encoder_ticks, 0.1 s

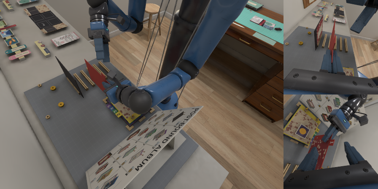R joints -11 -1 137 34 -96 69, 445 -17 276, 41 65 -64, 49 44 75, 75. L joints 3 8 101 64 -100 107, 481 39 191, 2 -89 -46, -100 -3 1, 6. Torso joints 717. Base. Camera 651 390 670, -43 -37 -82, -74 67 8
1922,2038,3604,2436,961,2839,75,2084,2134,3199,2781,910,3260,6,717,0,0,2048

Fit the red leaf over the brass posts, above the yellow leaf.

1905,2037,3597,2424,968,2847,75,2147,2107,3249,2818,882,3364,0,717,0,0,2048
